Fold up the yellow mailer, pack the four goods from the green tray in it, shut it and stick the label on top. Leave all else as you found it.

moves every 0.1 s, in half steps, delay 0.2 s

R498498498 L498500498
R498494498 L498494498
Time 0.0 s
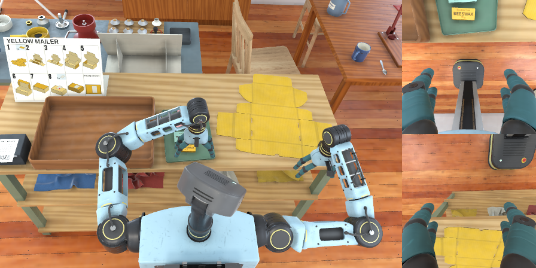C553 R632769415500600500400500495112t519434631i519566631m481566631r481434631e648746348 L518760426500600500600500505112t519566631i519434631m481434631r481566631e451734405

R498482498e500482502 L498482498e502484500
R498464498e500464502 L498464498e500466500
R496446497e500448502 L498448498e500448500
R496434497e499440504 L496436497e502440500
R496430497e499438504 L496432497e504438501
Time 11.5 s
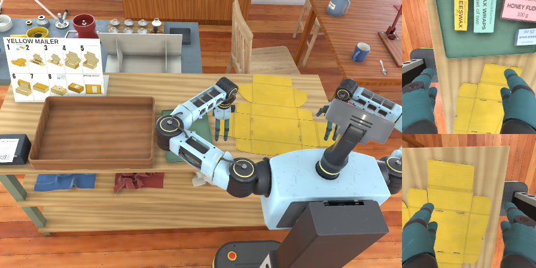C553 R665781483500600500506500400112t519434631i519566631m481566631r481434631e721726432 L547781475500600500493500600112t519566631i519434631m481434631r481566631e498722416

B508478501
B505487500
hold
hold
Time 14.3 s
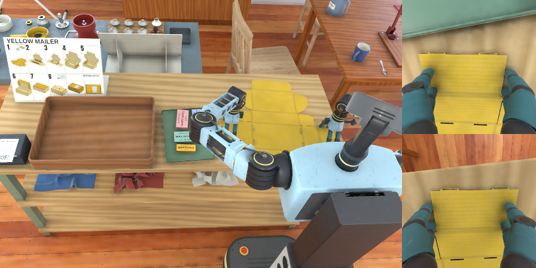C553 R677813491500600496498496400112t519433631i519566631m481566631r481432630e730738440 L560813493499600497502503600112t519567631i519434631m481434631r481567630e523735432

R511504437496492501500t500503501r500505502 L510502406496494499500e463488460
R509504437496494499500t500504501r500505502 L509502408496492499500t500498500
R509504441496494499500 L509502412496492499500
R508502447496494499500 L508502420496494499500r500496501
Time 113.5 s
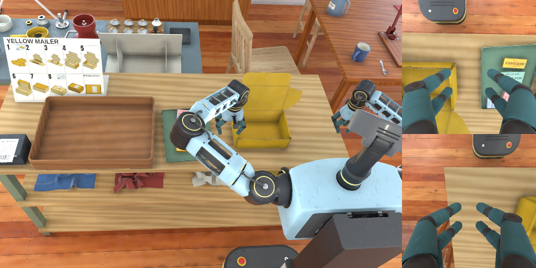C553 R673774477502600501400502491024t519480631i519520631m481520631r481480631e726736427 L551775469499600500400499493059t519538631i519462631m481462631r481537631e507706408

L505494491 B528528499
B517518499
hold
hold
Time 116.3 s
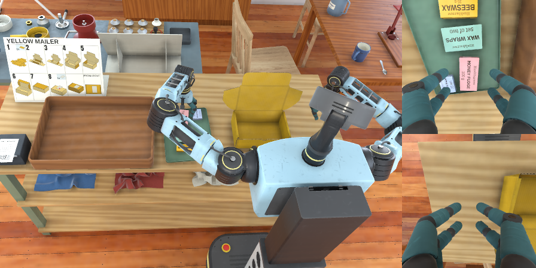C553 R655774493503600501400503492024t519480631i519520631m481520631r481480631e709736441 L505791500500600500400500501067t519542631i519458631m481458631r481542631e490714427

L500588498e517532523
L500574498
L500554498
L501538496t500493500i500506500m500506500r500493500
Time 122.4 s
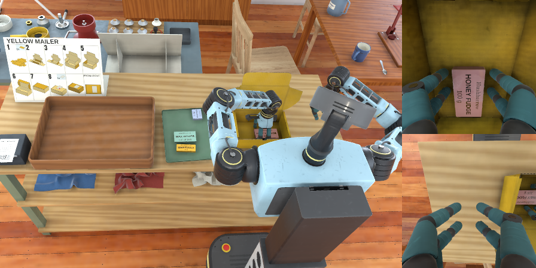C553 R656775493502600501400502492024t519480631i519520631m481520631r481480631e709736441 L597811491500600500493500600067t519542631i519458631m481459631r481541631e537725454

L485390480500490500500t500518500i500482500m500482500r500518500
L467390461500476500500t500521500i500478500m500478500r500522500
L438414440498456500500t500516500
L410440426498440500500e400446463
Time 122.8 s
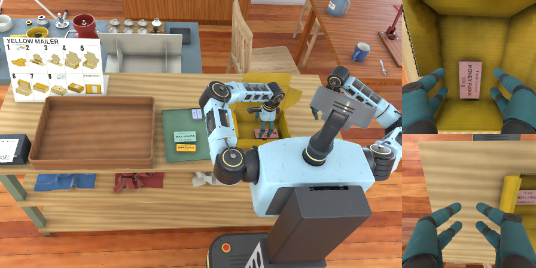C553 R656775493502600501400502492024t519480631i519520631m481520631r481480631e709736441 L596796489500600501490499599087t519553632i519449632m481449632r481551632e533718453

L380470436498428500500
L359488455498422502500
L343500481496418501500
L334506500496418499500
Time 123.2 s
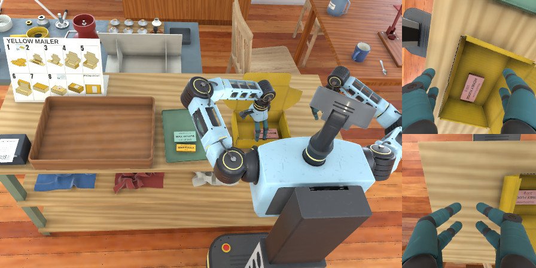C553 R655775493502600501400502492024t519480631i519520631m481520631r481480631e709736441 L580786479501600502456498590112t519564632i519436631m481436631r481564631e517708447

L331508509496418499500
L329510511498418502500e417510419
L329510511498418502500
L329510511500418502500
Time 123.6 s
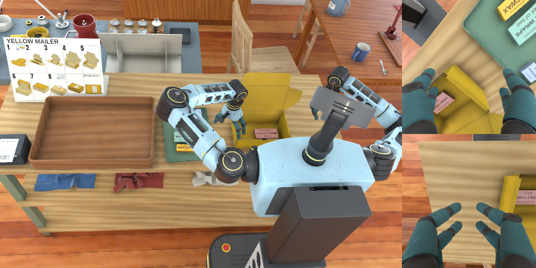C553 R655775493502600501400502492024t519480631i519520631m481520631r481480631e709736441 L553787479501600501420501560112t519564632i519436631m481436631r481564631e497708434

L334508512500420502500
L345508509500424502500
L374508506500440502500
L408506505500456502500
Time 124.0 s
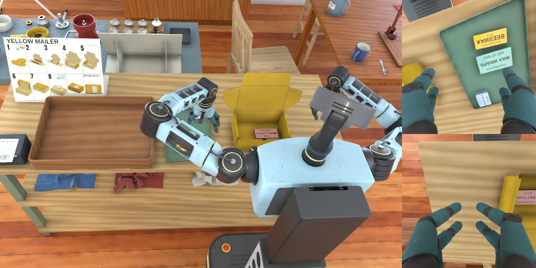C553 R655774493502600501400502492024t519480631i519520631m481520631r481480631e709736441 L528788481501600501402501522112t519564632i519436631m481436631r481564631e485711420

L447504502499476504500
L476500500500488502500
L494500497500496502500
hold
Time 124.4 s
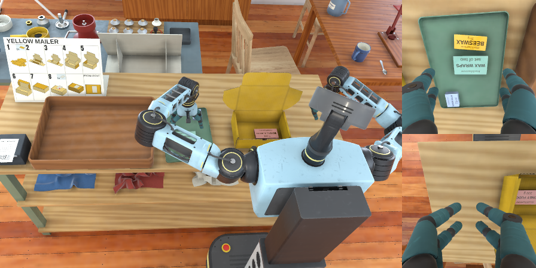C553 R655774493503600501400503492024t519480631i519520631m481520631r481480631e709736441 L509789482501600500400501491112t519564632i519436631m481436631r481564631e481713413

hold
L500520498e506498513
L500546498
L500576498
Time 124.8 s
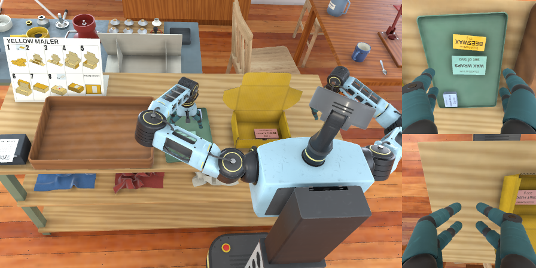C553 R655774493503600501400503492024t519480631i519520631m481520631r481480631e709736441 L509789482500600500400500490112t519564632i519436631m481436631r481564631e481714413

L501592496e507536521
L501588496
L501574496
L501552496502498500500
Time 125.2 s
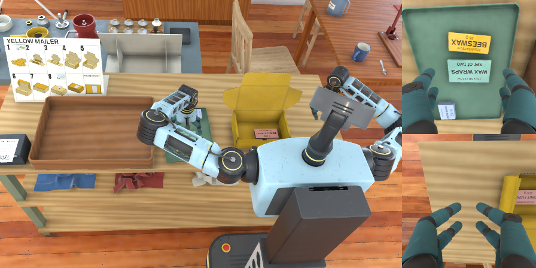C553 R655774493503600501400503492024t519480631i519520631m481520631r481480631e709736441 L509802482500600499400500491112t519564632i519436631m481436631r481564631e483716416

L501536496t499495499i500506500m500506500r500494500
L501520496t499489499i500512500m500512500r500488500
L500512498t500489500i500512500r500488500
Lt500498501i500503501m500503501r500497501
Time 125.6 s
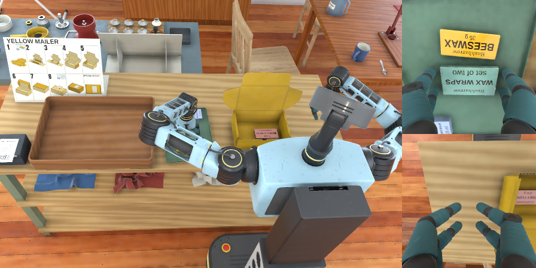C553 R655775493503600501400503492024t519480631i519520631m481520631r481480631e709736441 L509811481500600500401500490106t519561631i519438631m481439631r481561631e484720418

Lt500491503i500515503m500516503r500485503
L500502500t500481502i500530502m500530502r500470502
Lt500475501i500538500m500538500r500462500
L500502502
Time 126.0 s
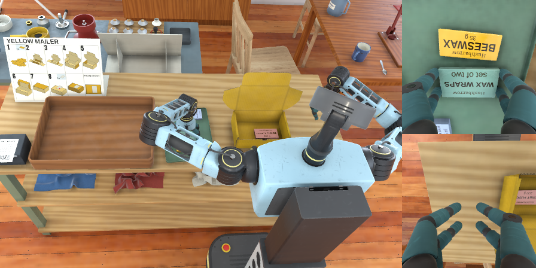C553 R655774493503600501400503492024t519480631i519520631m481520631r481480631e709736441 L509812481500600500401500490095t519556632i519444632m481444632r481556632e484721419

L500500502m500538499r500463499
L500492502
L500482500
L500466498
L503450496
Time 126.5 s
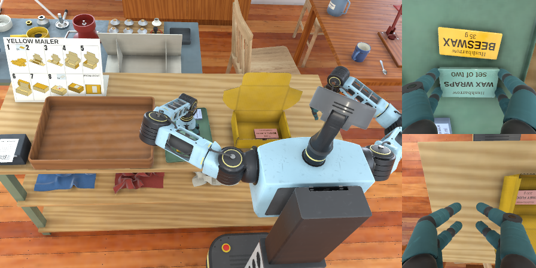C553 R655775493503600501400503492024t519480631i519520631m481520631r481480631e709736441 L509812482500600500401500490094t519554632i519445632m481445632r481554632e484721419

L509426495
L523410497
L553412494
L588428493498502500500e513468520
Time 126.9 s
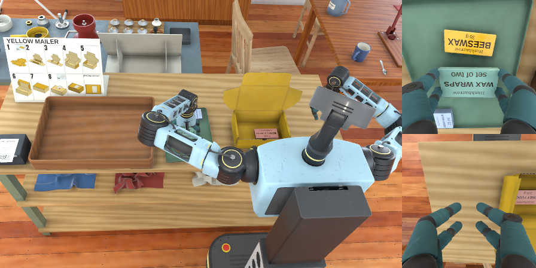C553 R655774493503600501400503492024t519480631i519520631m481520631r481480631e709736441 L509805482500600501401500490094t519554632i519445632m481445632r481554632e483719416

L623450490
L647468487
L662480486
L668484484500502500500
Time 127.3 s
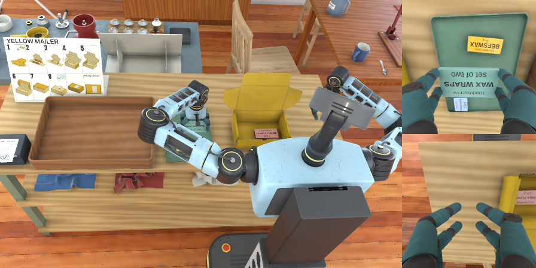C553 R655775493503600501400503492024t519480631i519520631m481520631r481480631e709736442 L521792481500600501400500490093t519554632i519445632m481445632r481554632e484714418

L668486484
L668486484500502498500e588486586
L668486484e603486584
L668486484501502496500
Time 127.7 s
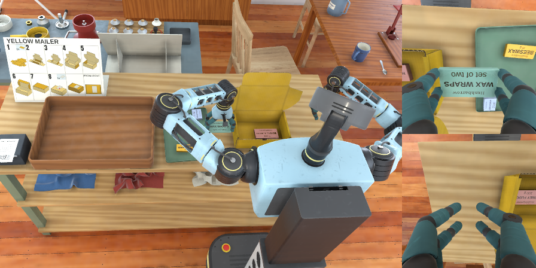C553 R655775493503600501400503492024t519480631i519520631m481520631r481480631e709736442 L549788479499600500400499491093t519554632i519445632m481445632r481554632e494711432

L665488494
L658490509
L642494535500502498500
L623498557
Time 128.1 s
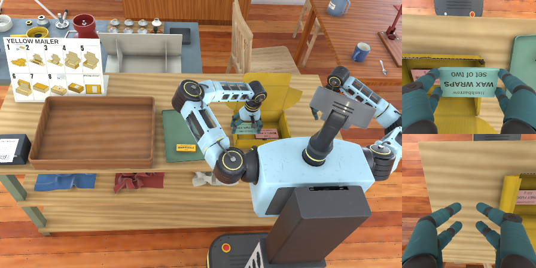C553 R655775493503600501400503492024t519480631i519520631m481520631r481480631e709736441 L577786478499600500400499492093t519554632i519445632m481445632r481554632e512709445

L592502560
L561504551
L532502531503502496500
hold
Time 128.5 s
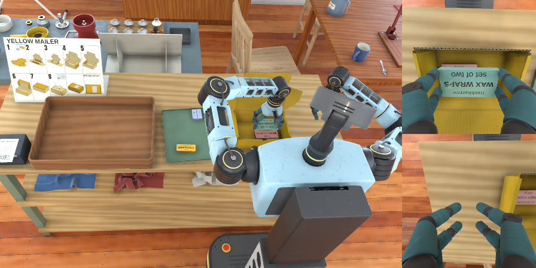C553 R656775493503600501400503492024t519480631i519520631m481520631r481480631e709736441 L599786486499600499400498492093t519554632i519445632m481445632r481554632e533712453

hold
hold
hold
hold
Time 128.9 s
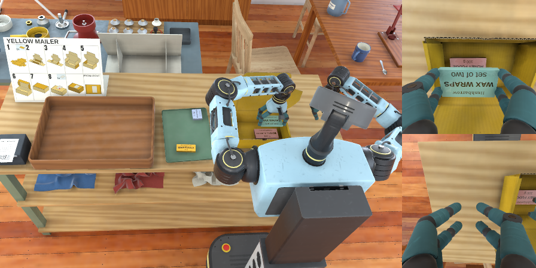C553 R655775493502600501400503492024t519480631i519520631m481520631r481480631e709736441 L603786490500600500400500493093t519554632i519445632m481445632r481554632e538713454

hold
hold
L496500499
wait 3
L498520500
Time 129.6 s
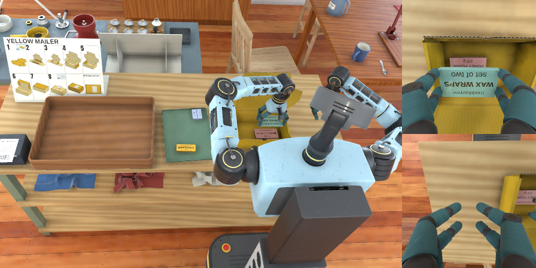C553 R655775493502600501400502492024t519480631i519520631m481520631r481480631e709736441 L603786490500600500400500493093t519554632i519445632m481445632r481554632e538713454

L497546504
L497574506
L499588508
L499584506
L499568504
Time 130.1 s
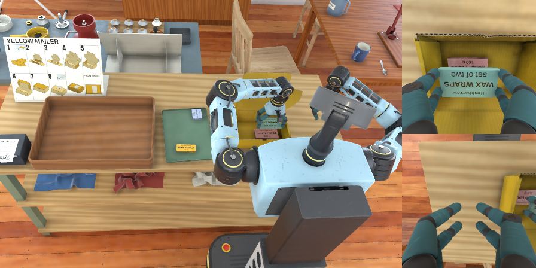C553 R656775493502600501400503492024t519480631i519520631m481520631r481480631e709736441 L603791491500600500400500493093t519554632i519445632m481445632r481554632e539717454

L498548500
L496532497t500483501i500528501m500529501r500473501
L498518498t500494501i500510502m500510502r500491502
L498510498t500501500i500499500m500499500r500501500
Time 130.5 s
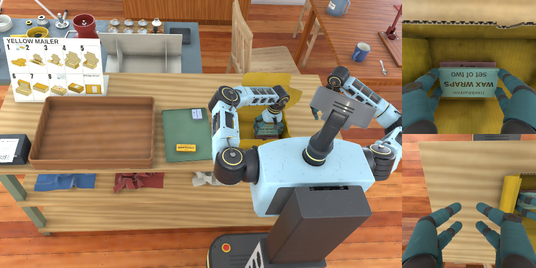C553 R656775493502600501400503492024t519480631i519520631m481520631r481480631e709736441 L603806492500600500400500493093t519554632i519445632m481445632r481554632e542724454

L498502500t500503500i500497500m500497500r500503500
L498498498t500505500i500495500m500495500r500505500
L498496498t500506500i500494500m500494500r500506500
L498492498t500505500i500496500m500496500
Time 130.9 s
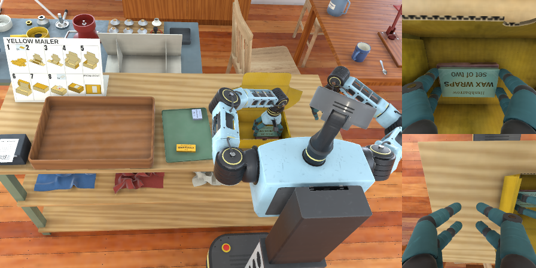C553 R656775493502600501400503492024t519480631i519520631m481520631r481480631e709736441 L603808492500600500400500493098t519557632i519442632m481442632r481557632e542726454

L498484498
L497468495
L497438492500502500500r500501499
L492412485500506500500t500495499i500505499m500505499r500496499
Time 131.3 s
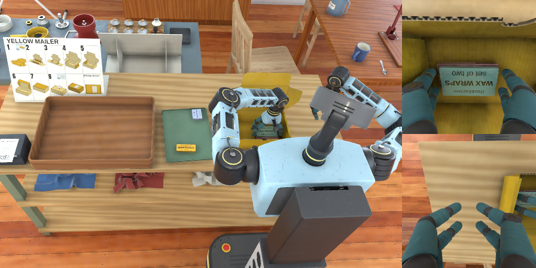C553 R656775493502600501400502492024t519480631i519520631m481520631r481480631e709736441 L603807492500600500400500493110t519563631i519437632m481437632r481562632e542725454

L478398470500518500500t500489499i500511499m500511499r500490499
L454404455500532500500t500489500r500489500
L417430443498550502500t500488500i500511500m500511500r500488500e404446478
L383460440498564502500t500488500i500512500m500512500r500488500
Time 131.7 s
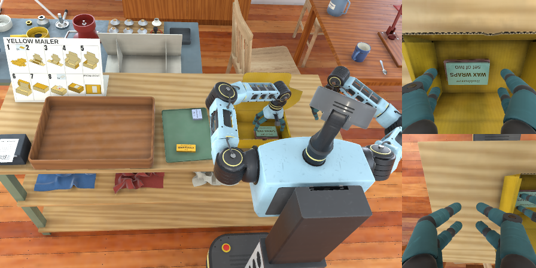C553 R656775493502600501400502492024t519480631i519520631m481520631r481480631e709736441 L602795490500600501400500497100t519558631i519441631m481441631r481559631e538718454

L356486446498574502500t500488500i500512500m500512500r500488500
L341500454498578502500t500488500i500512500m500512500r500489500
L334506461498580502500t500495500i500511500m500511500r500489500
L331508465498580502500t500495500i500505500m500505500r500495500
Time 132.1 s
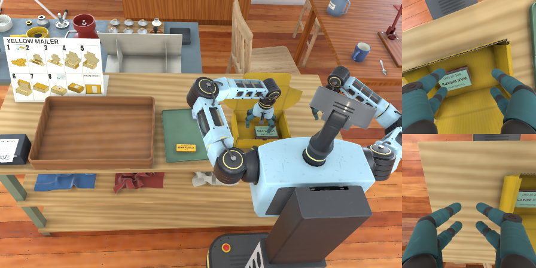C553 R655775493502600501400502492024t519480631i519520631m481520631r481480631e709736441 L585786481500600501405500530072t519543631i519455631m481455631r481545631e518710448

L331508465498580502500t500497500i500504500m500505500r500495500
L331508465497580504500t500494499i500507499m500507499r500493499e395514389
L331508465497580504500t500499500i500501500m500501500r500499500e410514384
L331508465499580504500i500501500m500501500r500499500e425516380
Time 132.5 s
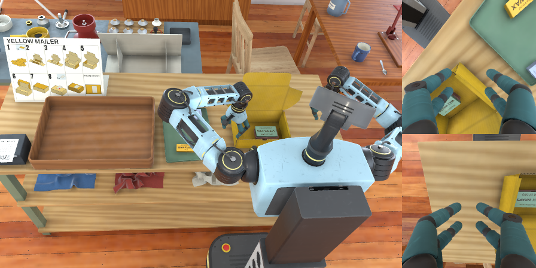C553 R655775493502600501400502492024t519480631i519520631m481520631r481480631e709736441 L557787475501600501429500570056t519536631i519464631m481464631r481537631e495711433

L337508466500578502500m500499500r500501500
L349506468500572502500m500499500
L377506474500558502500
L410504481499542504500
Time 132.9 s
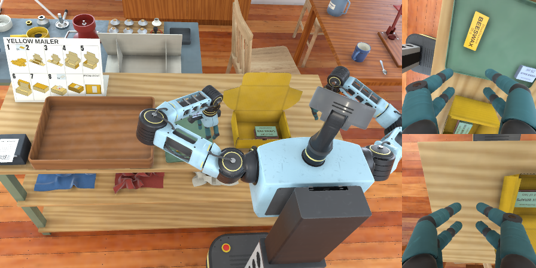C553 R655775493502600501400502492024t519480631i519520631m481520631r481480631e709736441 L529788470501600501468499595052t519534631i519466631m481466631r481534631e481714412

L449502488499524504500
hold
L494500497
hold
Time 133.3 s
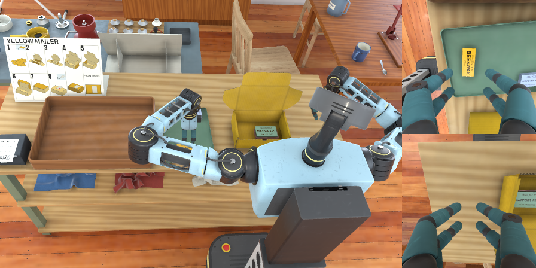C553 R655774493503600501400503492024t519480631i519520631m481520631r481480631e709736441 L511789466501600501496499600052t519534631i519466631m481466631r481534631e477718399

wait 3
L502498498
L504498499
hold
hold
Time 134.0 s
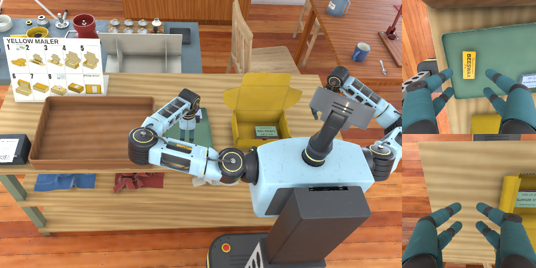C553 R655774493503600501400503492024t519480631i519520631m481520631r481480631e709736441 L510789466500600500497500600052t519534631i519466631m481466631r481534631e477718399

hold
L501522496
L500546498
L500576498
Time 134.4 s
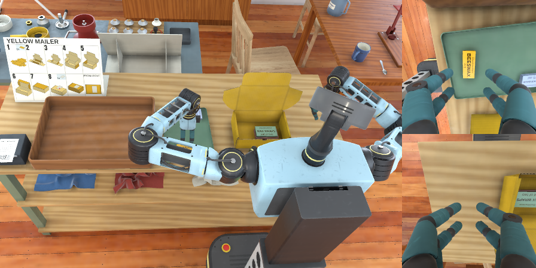C553 R655774493503600501400503492024t519480631i519520631m481520631r481480631e709736441 L511789466500600500497500600052t519534631i519466631m481466631r481534631e477718399

L502590500
L502588498
L500574498
L501552496
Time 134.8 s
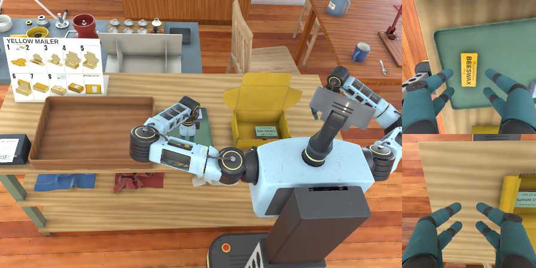C553 R655774493503600501400503492024t519480631i519520631m481520631r481480631e709736441 L511802466500600500497500600052t519535631i519466631m481466631r481534631e477720402

L500536498t500494500i500506500m500506500r500494500
L500520498t500488500i500512500m500512500r500488500
L500510498t500488500i500512500m500512500r500488500
L500504498t500489500i500511500m500512500r500488500
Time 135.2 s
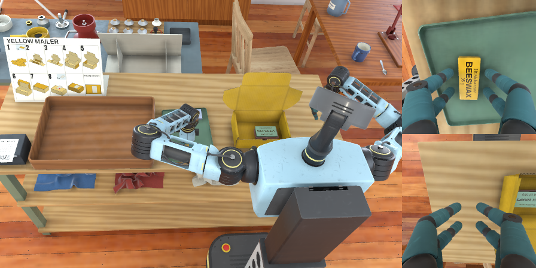C553 R655774493503600501400503492024t519480631i519520631m481520631r481480631e709736441 L511811466500600500497500600047t519532631i519468631m481468631r481532631e478722406

Lt500494498i500509498m500509498r500492498
Lt500487495i500521493m500520493r500481493
L502504498t500480491i500532485m500531486r500470486
Lt500480492i500532485m500531486r500470486
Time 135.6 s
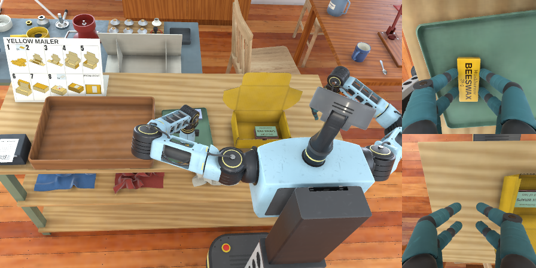C553 R655774493503600501400503492024t519480631i519520631m481520631r481480631e709736441 L511812466500600500497500600032t519523631i519476631m481476631r481524631e478722406

L504502501
L504502499i500531486
L504500499
L504492499
L502482498
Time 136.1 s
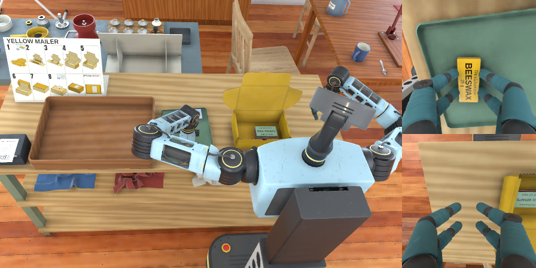C553 R655775493503600501400503492024t519480631i519520631m481520631r481480631e709736442 L511812466500600500497500600029t519522630i519477631m481477631r481522631e479722406

L502466498
L502452498
L508430499
L518412503
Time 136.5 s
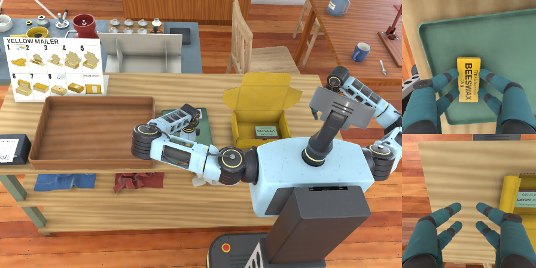C553 R655775493503600501400503492024t519480631i519520631m481520631r481480631e709736441 L512810466500600500497500600029t519522630i519477631m481477631r481522631e478722405

L547412507
L579426514498500500500e514470542
L614450521
L640470525498498500500
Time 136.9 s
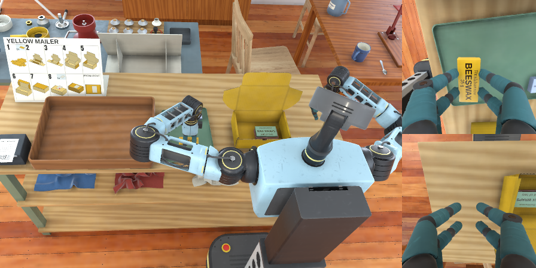C553 R655774493503600501400503492024t519480631i519520631m481520631r481480631e709736441 L515797467500600501497499600029t519522630i519477631m481477631r481522631e477719403

L654482527
L660486526
L662486526500498498500
L662486526e601488610
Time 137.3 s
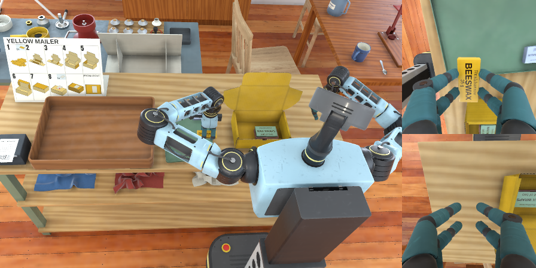C553 R655775493503600501400503492024t519480631i519520631m481520631r481480631e709737442 L536790471499600500496500600029t519522630i519477631m481477631r481522631e484715419

L662486528e612490602
L662486528500498498500e622492591
L662488528e628498578
L657488529503496496500
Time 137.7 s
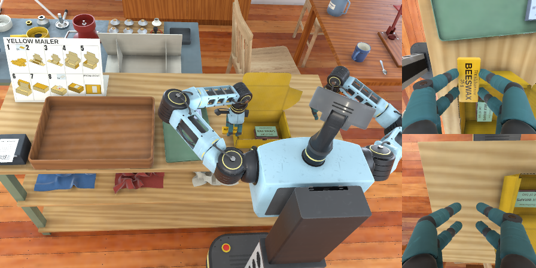C553 R655774493503600501400503492024t519480631i519520631m481520631r481480631e709736441 L563788476499600500495500600029t519522630i519477631m481477631r481522631e501712438

L646492538
L629496545
L596500547
L563502542
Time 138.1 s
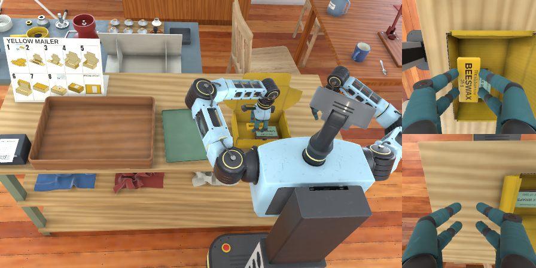C553 R655775493503600501400503492024t519480631i519520631m481520631r481480631e709736441 L590786482499600499494501600029t519522630i519477631m481477631r481522631e523712450

L530502527502498498500
R496498497
hold
hold
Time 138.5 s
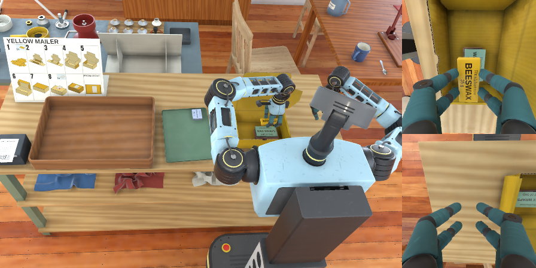C553 R656775493502600501400503492024t519480631i519520631m481520631r481480631e709736441 L603786489499600499493501600029t519522630i519477631m481477631r481522631e538715454

hold
hold
hold
hold
L496500499
